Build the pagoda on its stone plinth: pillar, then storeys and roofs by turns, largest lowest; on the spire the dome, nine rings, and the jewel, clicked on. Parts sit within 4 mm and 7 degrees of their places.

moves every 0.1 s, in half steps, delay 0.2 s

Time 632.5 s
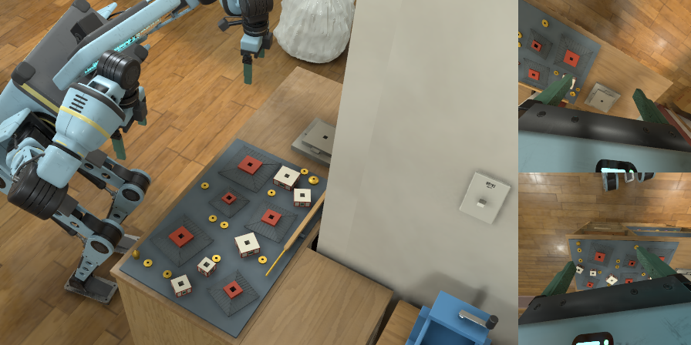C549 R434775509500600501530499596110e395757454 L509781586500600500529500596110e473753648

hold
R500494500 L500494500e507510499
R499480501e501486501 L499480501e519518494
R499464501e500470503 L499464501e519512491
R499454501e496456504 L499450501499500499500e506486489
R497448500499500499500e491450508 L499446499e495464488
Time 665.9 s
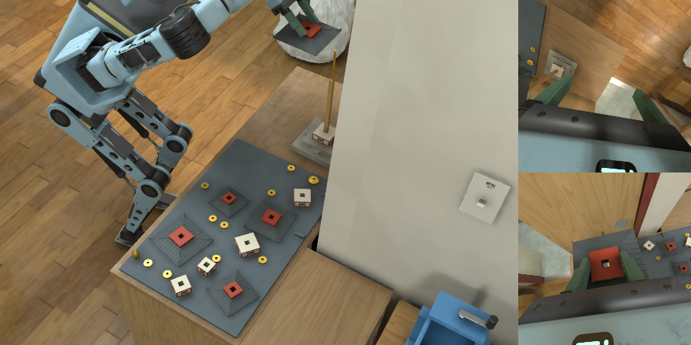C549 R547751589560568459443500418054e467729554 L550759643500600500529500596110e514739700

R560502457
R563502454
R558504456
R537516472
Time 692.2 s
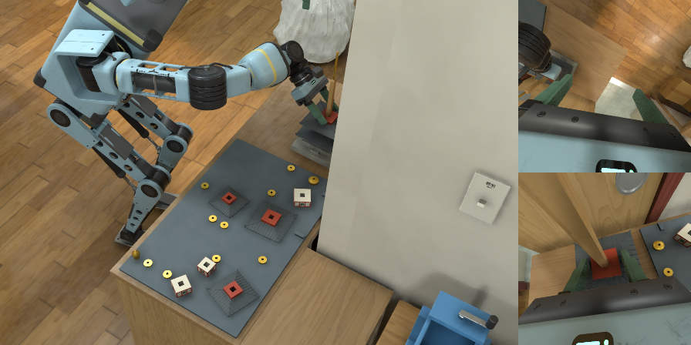C549 R563817576560569459443500418058e479763546 L550759642500600500529500596110e514739701

R445476504499494499500
R437488468500486500500
R437502433501480501500e436486402
R452518401501474501500e417496389
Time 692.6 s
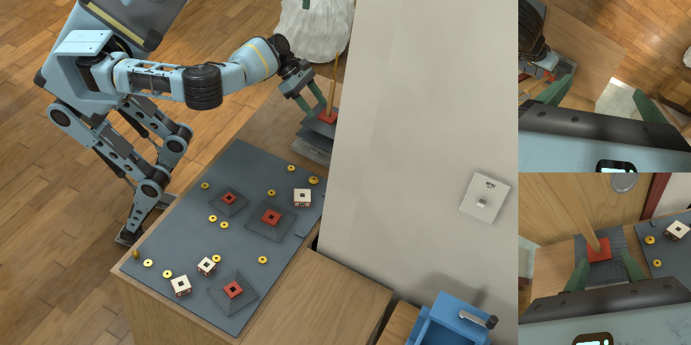C549 R552813576563568462448500415058e473759537 L550759643500600500529500596110e514739701

R469528385500468500500
R484536377499466501500
R494536376499468501500e408526421
R498538378501470501500e411520437
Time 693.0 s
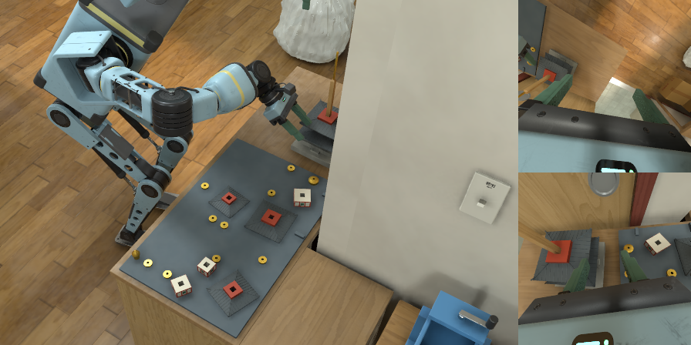C549 R544818553569569477468500405058e454762514 L550759642500600500529500596110e514739700

R501538381500470500500e421524450
R499546397500472500500e441524467
R500544416500478500500e466518480
R500538449500486500500e488512492
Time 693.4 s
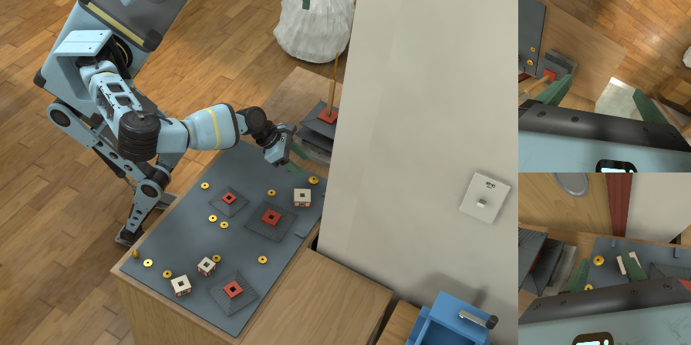C549 R544827528572569493490501401058e438767503 L550759642500600500529500596110e514739701

R500532479
R500520494
R501510499
R500504500
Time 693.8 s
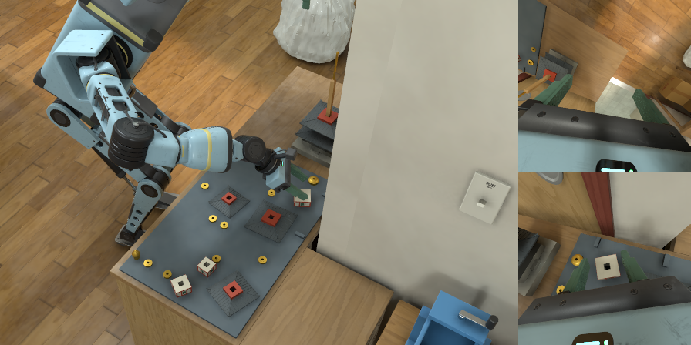C549 R544834521573569498496501400058e436769502 L550759643500600500529500596110e514739701

hold
hold
hold
R501514501
R501530504
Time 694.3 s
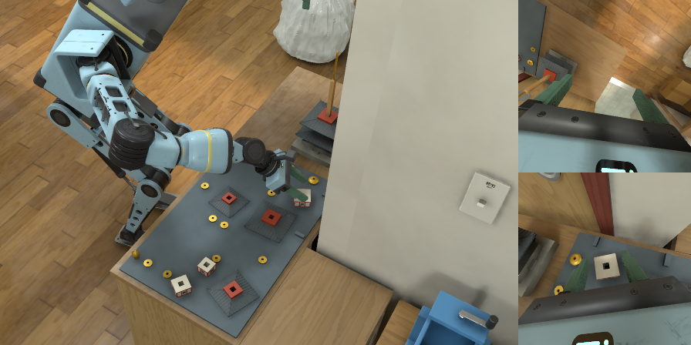C549 R544834521573568498496501400058e436770502 L550759642500600500529500596110e514739701

R501538504
R501534501
R500522500
R499512499
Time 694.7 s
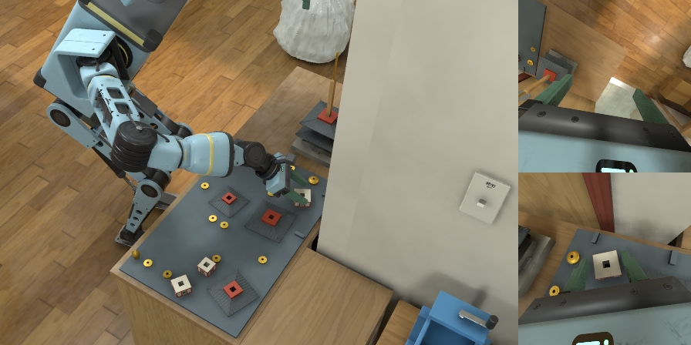C549 R544840522573569498496501400058e437774502 L550759642500600500529500596110e514739701

R500504500
hold
hold
R500500500500500500479
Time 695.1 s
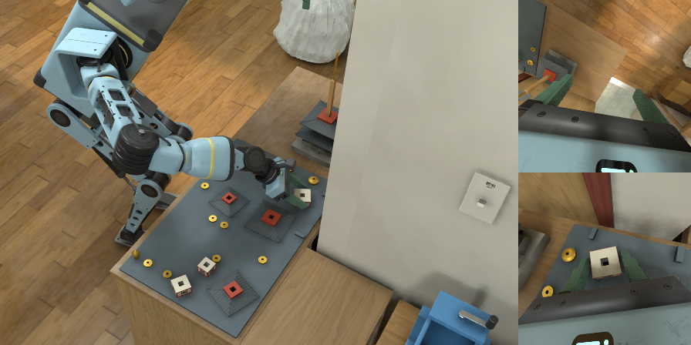C549 R544843522573568498496501400058e438775502 L550759642500600500529500596110e514739701

hold
hold
hold
hold
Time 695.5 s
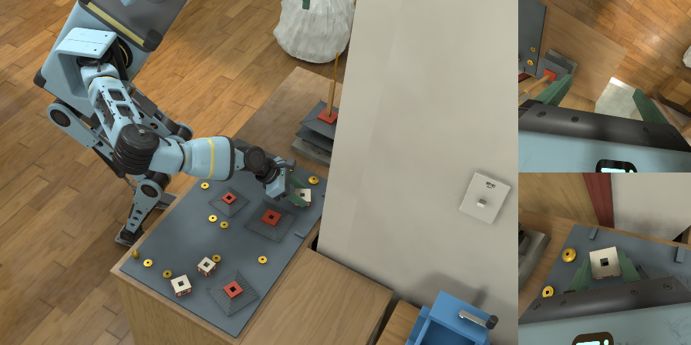C549 R544843522573568498496501400045e438775502 L550759642500600500529500596110e514739701

hold
R500484500
R500466503e497476500
R499440514500504500500e497468500
R501422531500510500500e500464503
R503410548500514500500e512460511
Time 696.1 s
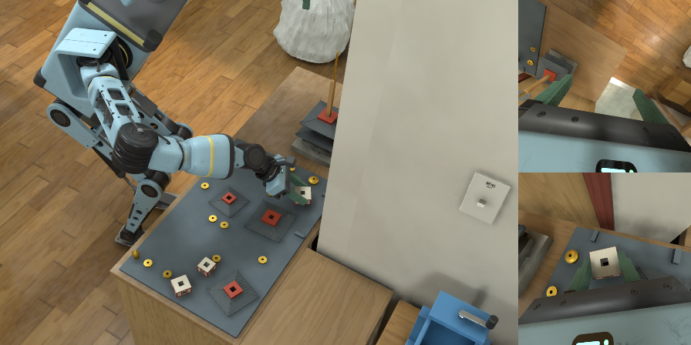C549 R544835523573568497495501400045e437771502 L550759642500600500529500596110e514739701

R508398566500516500500e524452518
R505404571499518501500e533454524
R507400571500520500500e535446530
R506402570500520500500e539444538
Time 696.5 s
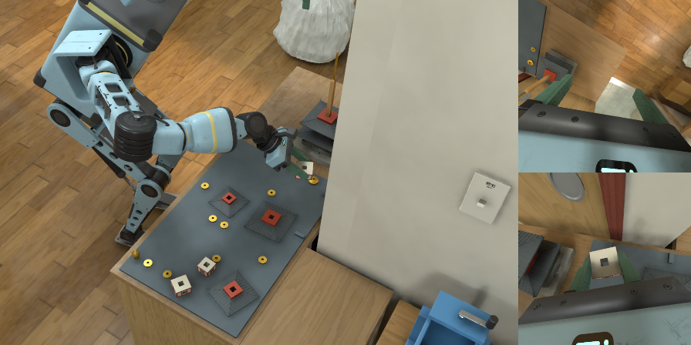C549 R545815536572569488483501401045e441761505 L550759642500600500529500596110e514739701

R506400573500518500500e542446543
R504400574500518500500e541438552
R506402573500518500500
R506402573499518499500
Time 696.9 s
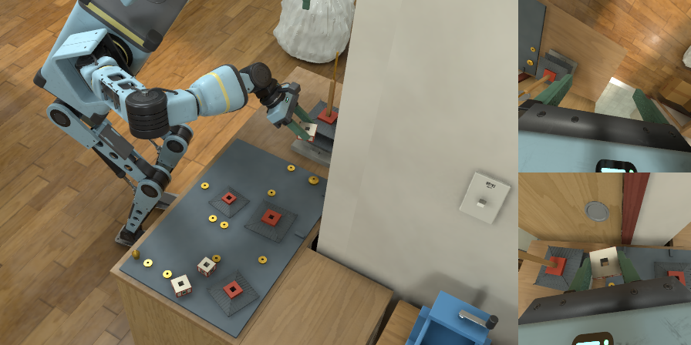C549 R546796549570569479471501404045e450749515 L550759642500600501529500596110e514739701

R506404573499518499500
R509404573500520500500e544462573
R512404573500520500500e549476579
R520414571500518500500e549482585
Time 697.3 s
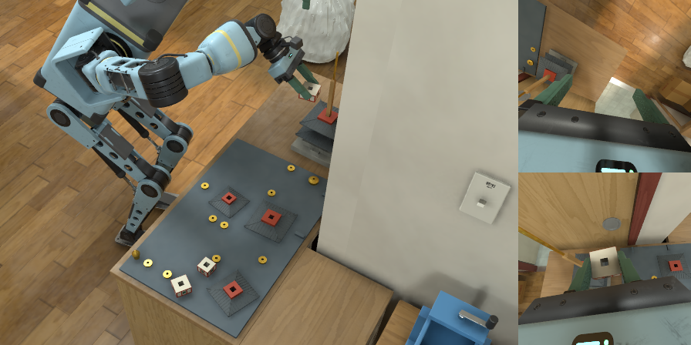C549 R548772567566568468456500410045e459738530 L550759642500600501529500596110e514739701

R528426564500516500500
R526446547499512499500
R520466531500506497500
R515484516501504499500
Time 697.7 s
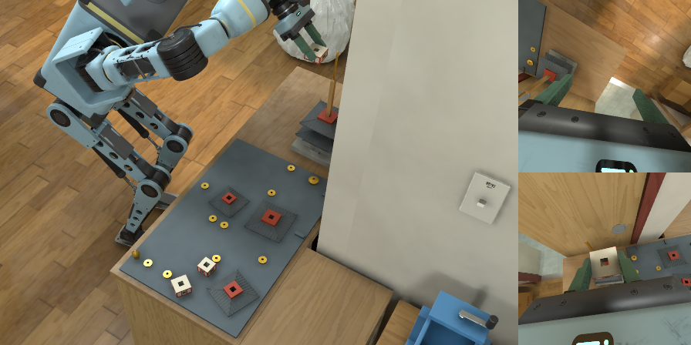C549 R552756579561568461446500416045e467733548 L550759643500600500529500596110e514739700

R509492508500502500500
R505496503
hold
hold
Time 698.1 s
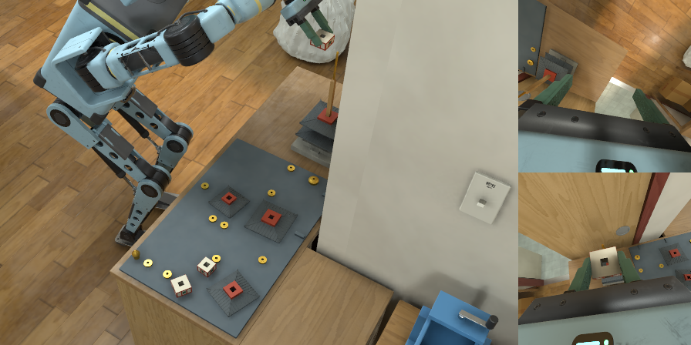C549 R555753582561568459444500417045e469732553 L550759642500600500529500596110e514739700

R501500499
hold
hold
R513500491
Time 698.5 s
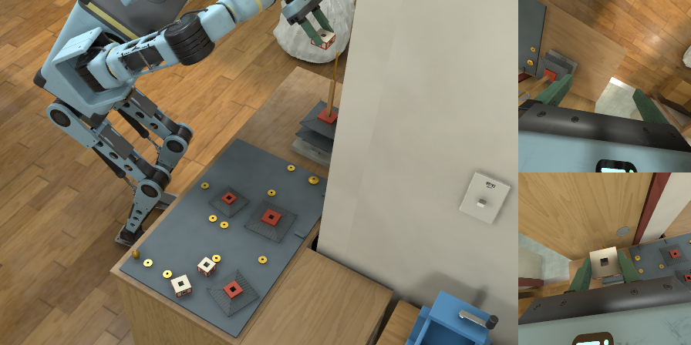C549 R555753582561568459444500417045e469732553 L550759642500600500529500596110e514739701

R529502479
R543504470
R546510470
R531520480
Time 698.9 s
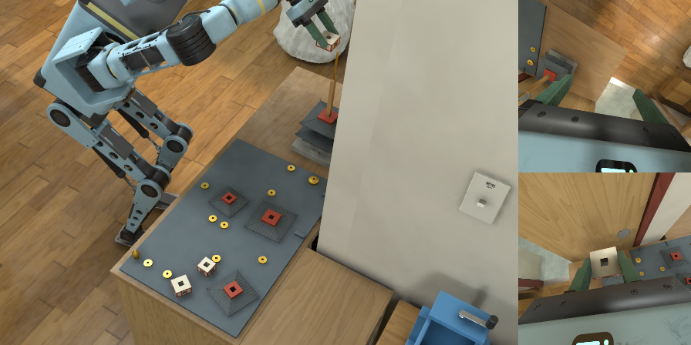C549 R562753578561568459444500417045e471734554 L550759642500600500529500596110e514739701

R512534492
R500552497
R499566499500502500500
R500578500
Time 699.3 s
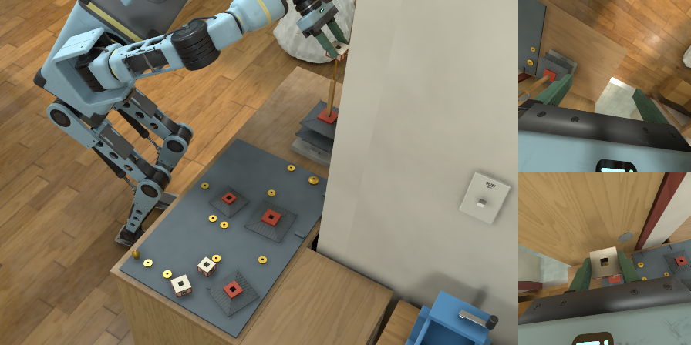C549 R565760576561568459444500417045e472738553 L550759643500600500529500596110e514739701

R501578501
R500564500
R500544500
R500534500
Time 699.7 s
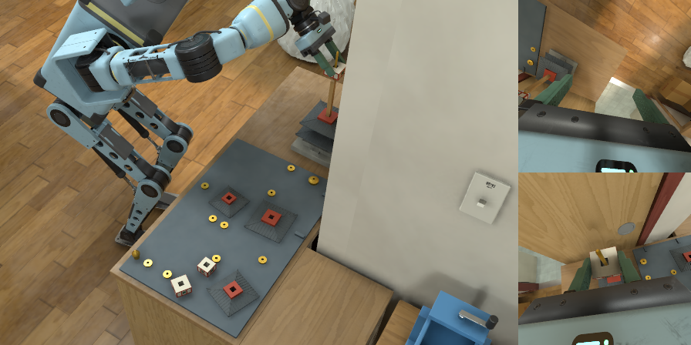C549 R565777576560568458443500418045e474745549 L550759642500600500529500596110e514739701

R500538500
R499556499e505518493
R499576499
R500586500
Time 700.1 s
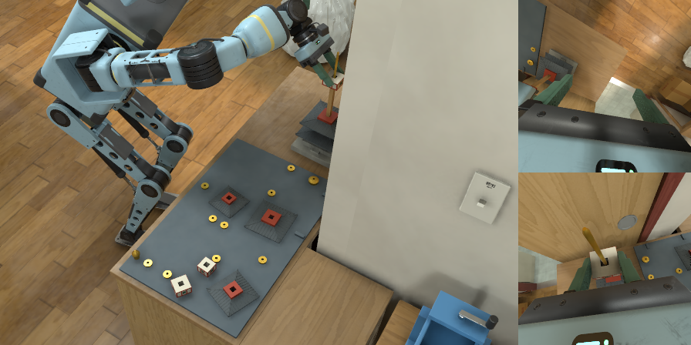C549 R565788576560568458443500418045e475749548 L550759643500600500529500596110e514739701

R500590500
R500586500
R500574500
R500554500
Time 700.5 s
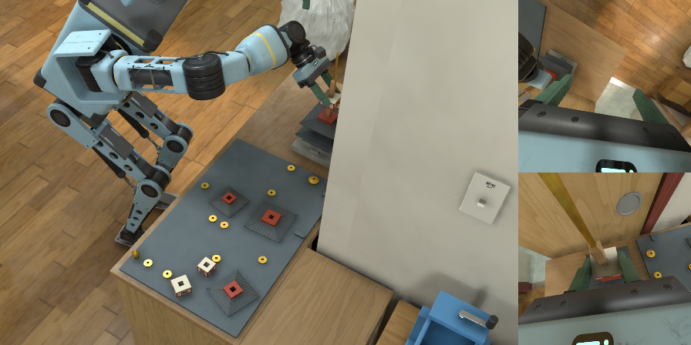C549 R565807575560568458443500418045e478758546 L550759642500600500529500596110e514739701

R500532503
R499514501
R500504500
hold
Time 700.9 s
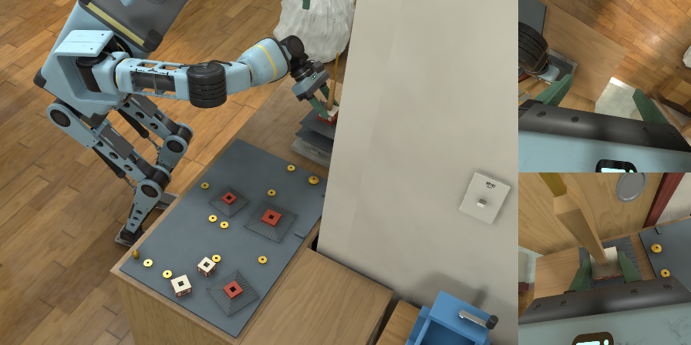C549 R565813576560568458443500418045e479762546 L550759642500600500529500596110e514739700

hold
R500502500501500501510
hold
R500502500500500500500
hold
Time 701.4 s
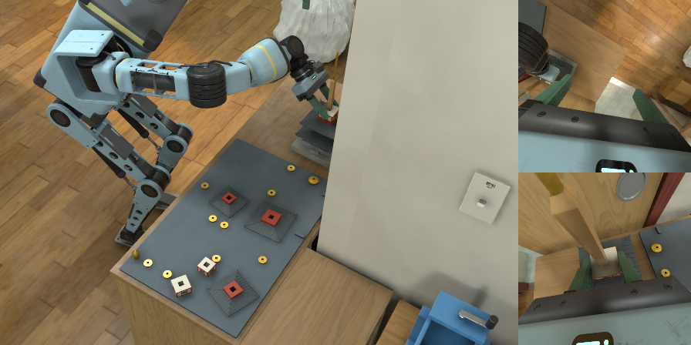C549 R565813576560569459443500418055e479762546 L550759642500600500529500596110e514739700

hold
R500498500
hold
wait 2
R490490507
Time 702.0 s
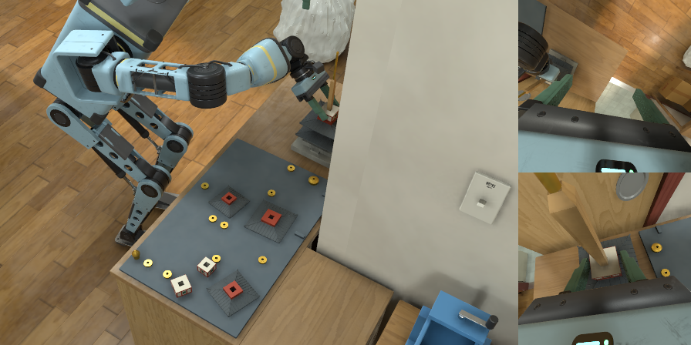C549 R565813576560569459443500418055e479762546 L550759642500600500529500596110e514739700

R475480514e496480498
R461468519e489470491
R448466514500500500497e484468482
R444480486500498500500
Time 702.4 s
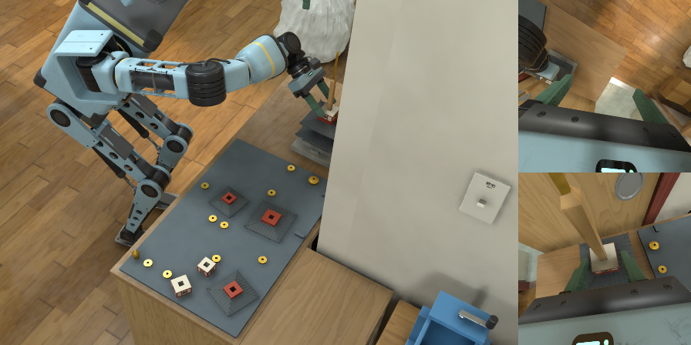C549 R560809578560569459443500418055e477758545 L550759642500600500529500596110e514739701

R443500452
R447516416500498500500
R449524395500496500500e434508406
R453530384e426512408
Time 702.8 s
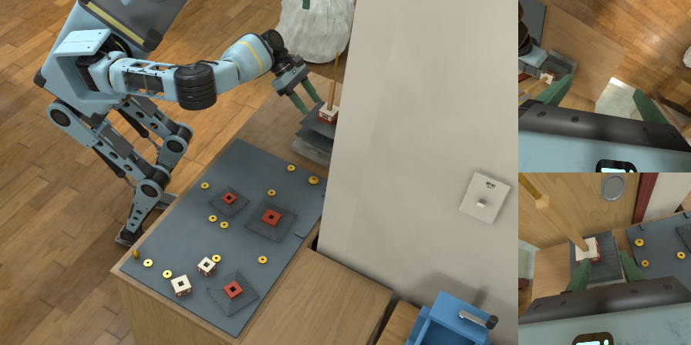C549 R547808569561568460444500417052e469756532 L550759643500600500529500596110e514739701

R457530383500496500500e418514415
R457530383e412518420
R457530383499496501500
R457532383
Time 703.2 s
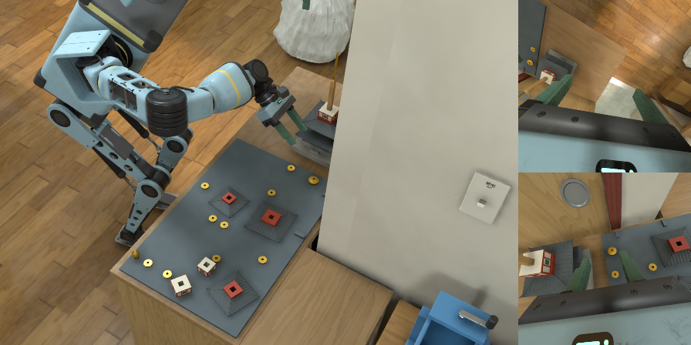C549 R537815544562569462447501415052e451759513 L550759643500600500529500596110e514739700

R457534383501498501500e407526447
R458530382500496500500e402526454
R460530386500496500500e409528464
R463538402e428524476
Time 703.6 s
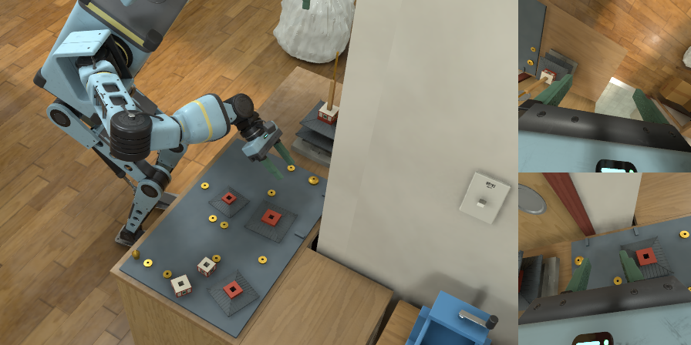C549 R527822516563569464450501414052e431765500 L550759642500600500529500596110e514739701

R473542425500498500500
R484538455
R494528481
R497518494
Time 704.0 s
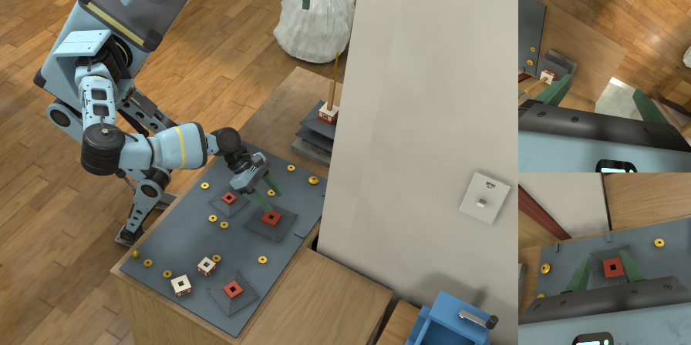C549 R522830503564569465451501413052e419770496 L550759642500600500529500596110e514739701

R499512499
hold
hold
hold
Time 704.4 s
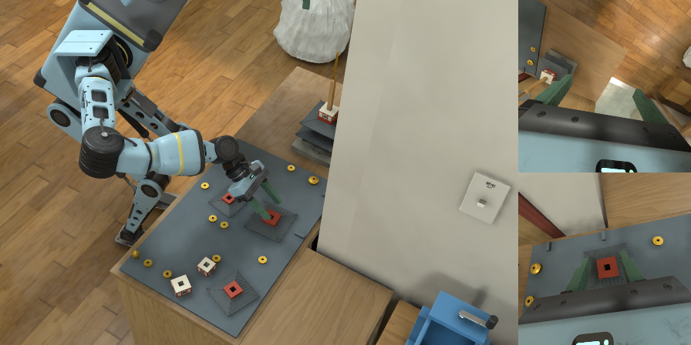C549 R522833502563569465451501413052e419771496 L550759642500600500529500596110e514739701

R501516501
R501532501
R500540503
R500536500
R500524500
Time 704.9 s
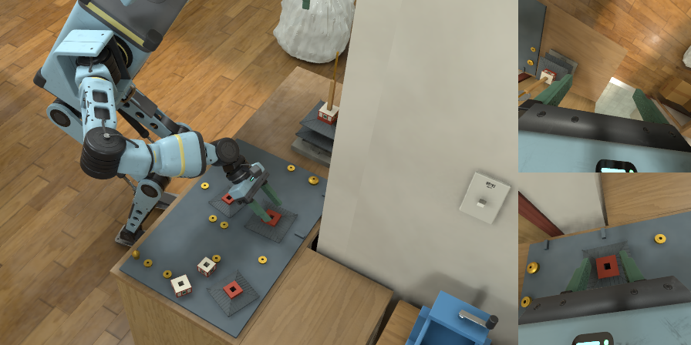C549 R522838502563569465451501413052e420773496 L550759642500600500529500596110e514739701

R500512500e503496500
R500504500
R500502500
hold
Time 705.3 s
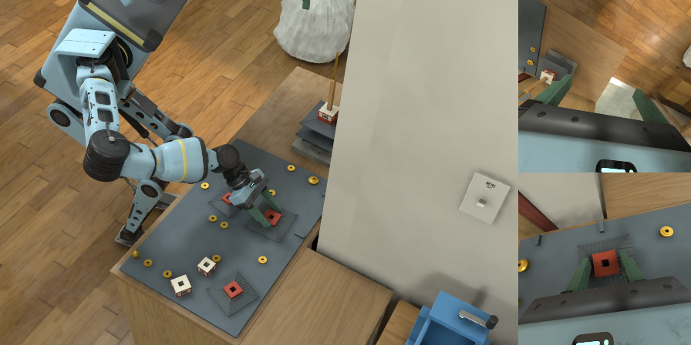C549 R522842502563569465451501413052e421774497 L550759642500600500529500596110e514739700

R500500500500498500480
hold
R500500500
hold
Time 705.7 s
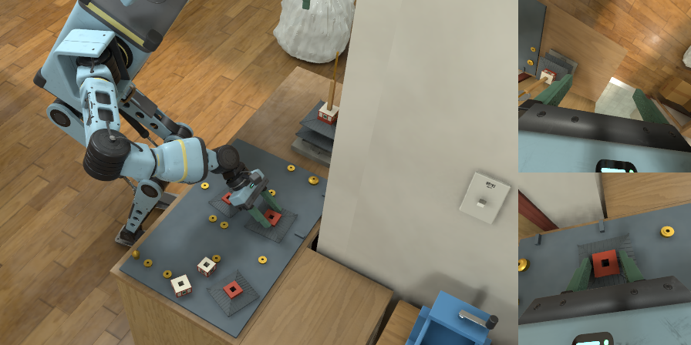C549 R522842502564569465451501413042e421774497 L550759643500600500529500596110e514739700

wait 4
R500486500
R501468504
R506440522499502499500
R510424542
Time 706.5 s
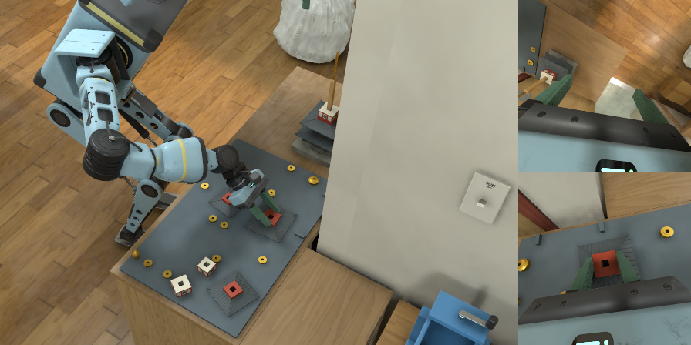C549 R522840502564569465451501413041e420773496 L550759642500600500529500596110e514739700

R515414565500502500500e529462512
R521414580e544456517
R522414588500504500500e557452524
R522414590e557452527
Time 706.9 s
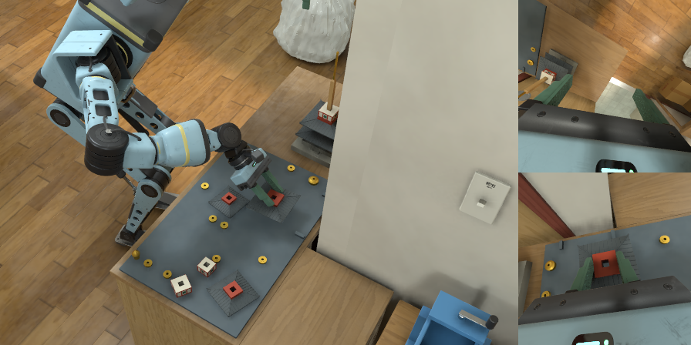C549 R524823513564568464450501413041e426766498 L550759642500600500529500596110e514739701

R523412589500502500500e560450534
R523412589500502500500e561446542
R523414589500504500500e560446546
R522414590e558446553
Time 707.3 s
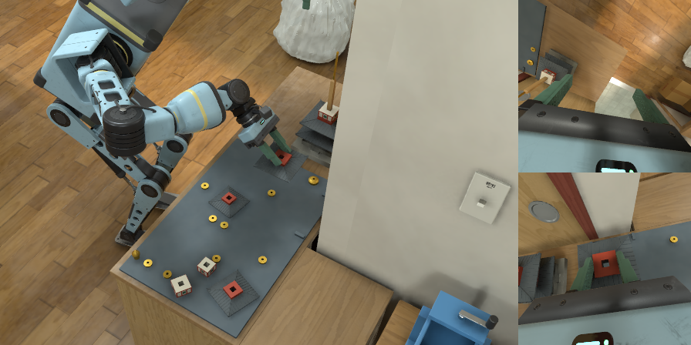C549 R529804532563569463448501414041e438755506 L550759642500600500529500596110e514739701

R522414590500502500500e555446558
R522414590500502500500
R522414590500502500500e555464564
R523414589e553468568
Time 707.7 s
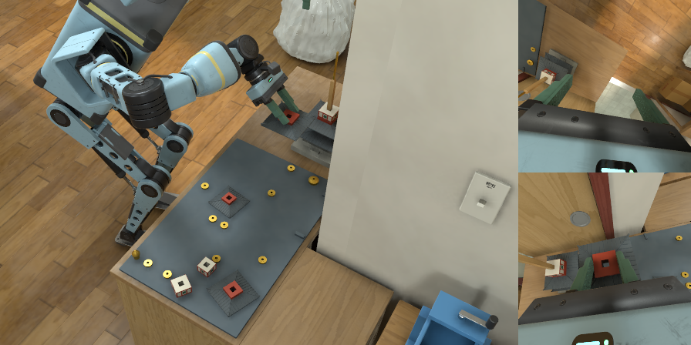C549 R534783554561569461446500416041e451743518 L550759642500600501529500596110e514739700

R526416589501502499500e548462578
R529416589500504497500e541454587
R534422583
R538430573
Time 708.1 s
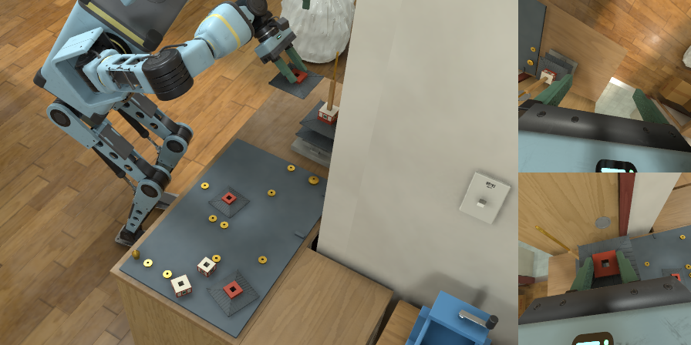C549 R539767571561568460445501417041e461735535 L550759642500600501529500596110e514739700

R534450553500500500500
R527468533
R518482517
R511490509
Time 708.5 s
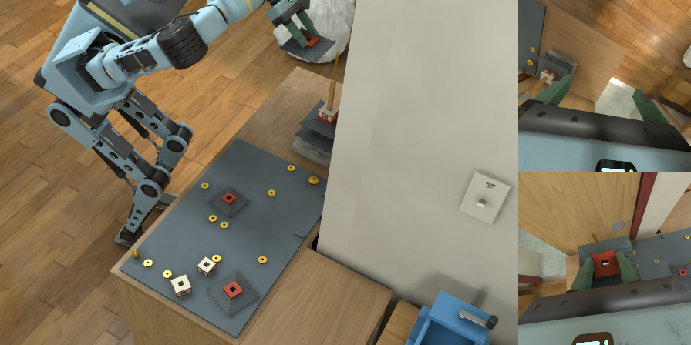C549 R547753585561568459444500417041e466730551 L550759643500600500529500596110e514739701

hold
R503498503500502500500
hold
hold
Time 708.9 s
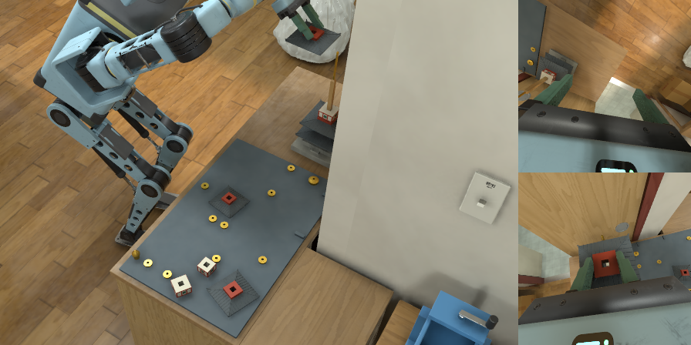C549 R549751587561568459444500417041e467730553 L550759642500600500529500596110e514739701

hold
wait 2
R513500491
R528500480
R546502467
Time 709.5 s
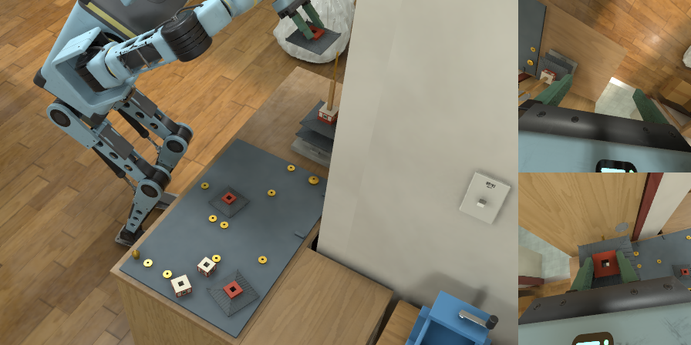C549 R550751586561568459443500418041e468730553 L550759643500600500529500596110e514739701

R559504458
R557506459
R546510467
R525520483
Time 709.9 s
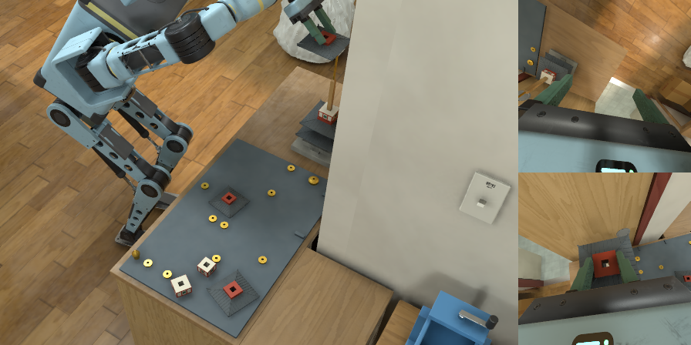C549 R561752578560568459443500418041e471734555 L550759642500600500529500596110e514739701

R507532493
R501548499
R501560499
R500572500
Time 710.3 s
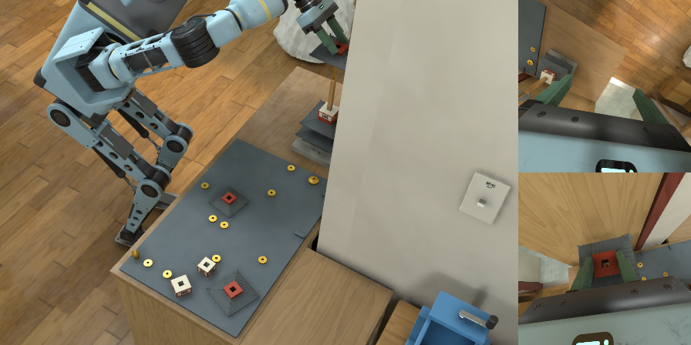C549 R565759576561568459443500418041e472737553 L550759642500600500529500596110e514739701

R500576500
R500562500
R500544500
R500532500e502508496
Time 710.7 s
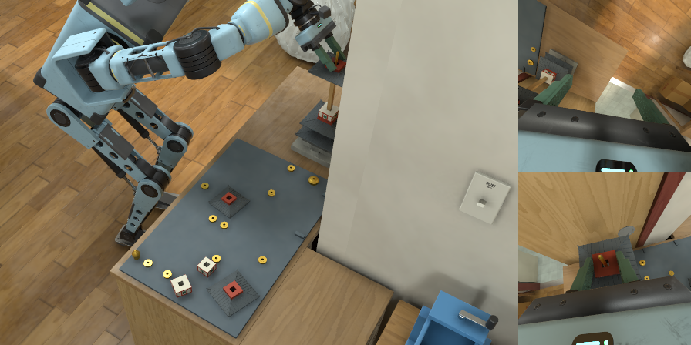C549 R565773576561568459443500418041e474744549 L550759642500600500529500596110e514739701

R500530500
R500540500
R500558500
R500574500
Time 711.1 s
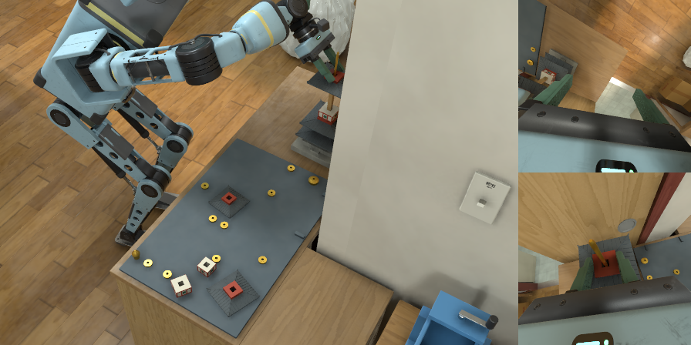C549 R565782576560568459443500418041e475746548 L550759643500600500529500596110e514739700

R500580500
R500576500
R500566500
R500548500
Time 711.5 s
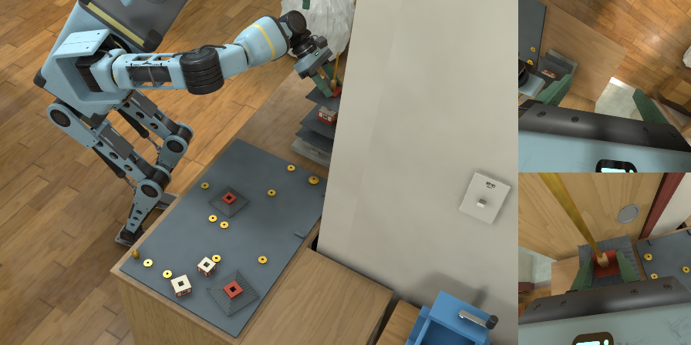C549 R565797576560568459443500418041e477754546 L550759642500600500529500596110e514739700

R500528500
R499512501
hold
R500502500
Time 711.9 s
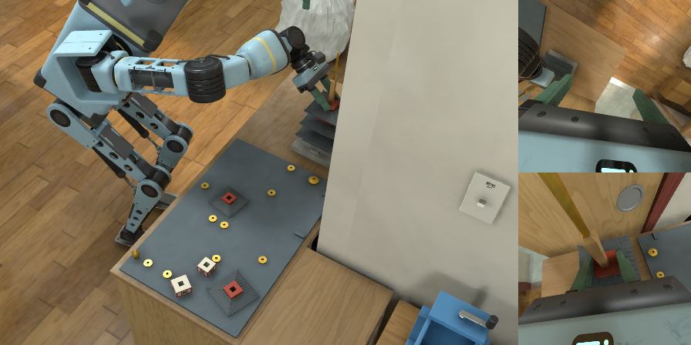C549 R565806576560568459443500418041e478758546 L550759642500600500529500596110e514739700

hold
R500502500501500501510
hold
hold
hold
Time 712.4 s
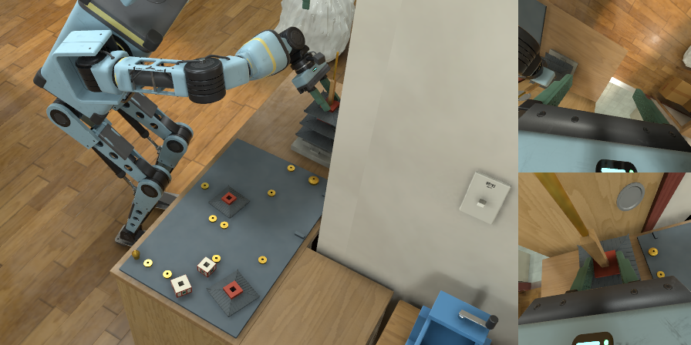C549 R565806576560569459443501418051e478758546 L550759642500600500529500596110e514739700

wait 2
R488492508e499488501
R476484516e494478500
R461478516499500499500
R449480506
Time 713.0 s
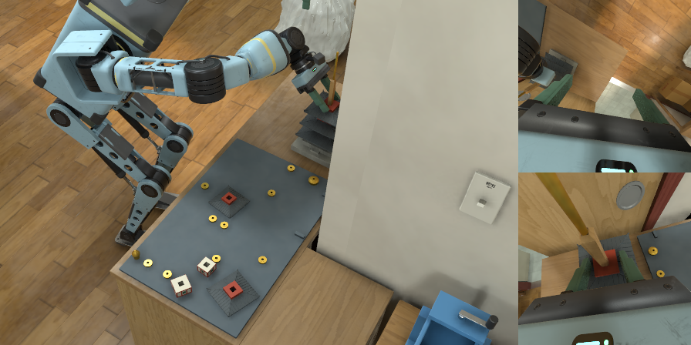C549 R563805577560569459443501418051e477756546 L550759642500600500529500596110e514739701

R445486469500504500500
R441500432501508501500
R434514406501512501500
R429518397499514501500e439500417
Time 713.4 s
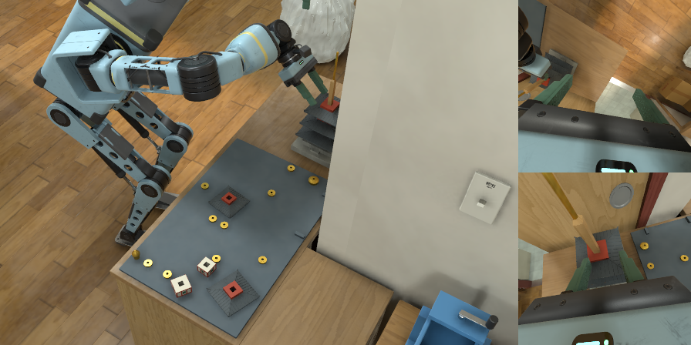C549 R552802574559568458442500419051e471753536 L550759643500600500529500596110e514739701

R427520394499514501500e432498421
R427522394500512500500
R428524395500512500500
R428522395500514500500e417518432
